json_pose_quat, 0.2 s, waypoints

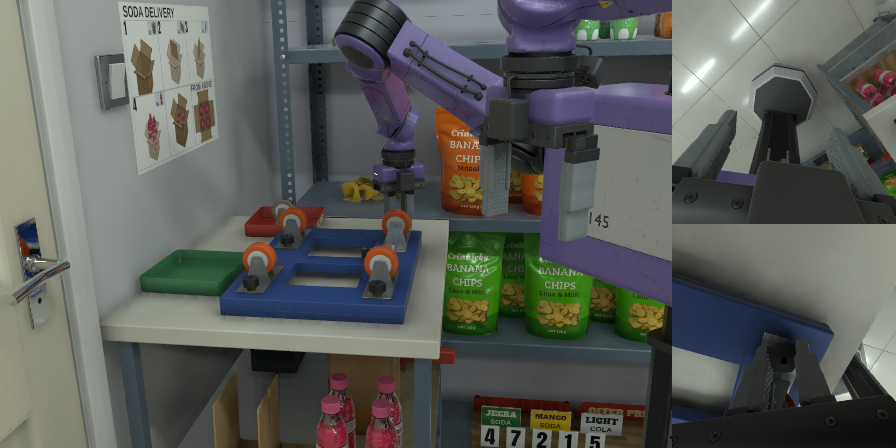R 87 -592 56, 0 0 -100, -98 18 0, 25. L 355 46 265, 0 0 -100, 0 -100 0, 94. Base. Camera 822 514 447, -45 -85 -28, -88 48 -3
{"right": {"position": [0.087, -0.592, 0.056], "rotation": [0.001, -0.641, 0.767, 0.000], "gripper": 0.025}, "left": {"position": [0.355, 0.046, 0.265], "rotation": [0.000, 1.000, 0.000, 0.000], "gripper": 0.094}, "base": [0.000, 0.000, 0.000]}

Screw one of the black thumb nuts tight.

{"right": {"position": [0.087, -0.591, 0.056], "rotation": [0.001, -0.646, 0.764, 0.000], "gripper": 0.033}, "left": {"position": [0.356, 0.047, 0.265]}, "base": [0.001, 0.000, -0.001]}
